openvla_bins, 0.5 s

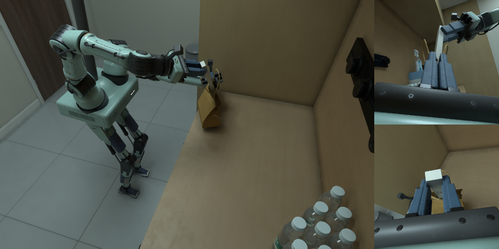R 48 -196 885, 87 -3 50, 29 85 -44, 23. L 96 -199 1037, -15 3 -99, -95 28 15, 6. Camera 801, 0 -73 -68

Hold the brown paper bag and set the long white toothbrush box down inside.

128 128 128 128 128 128 46 128 128 128 128 128 128 0
